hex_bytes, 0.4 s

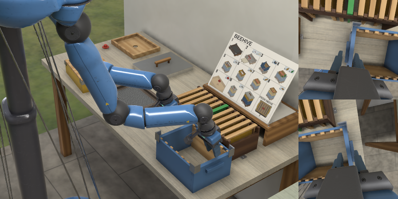R 268 1202 1484, 28 94 19, 57 0 -82, 34. L 118 1203 1701, 29 94 18, 51 1 -86, 34. Base. Camera 1381, 0 54 84, 100 -1 0

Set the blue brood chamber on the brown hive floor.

800800800800800800A298168A57EE832806776A23800800800
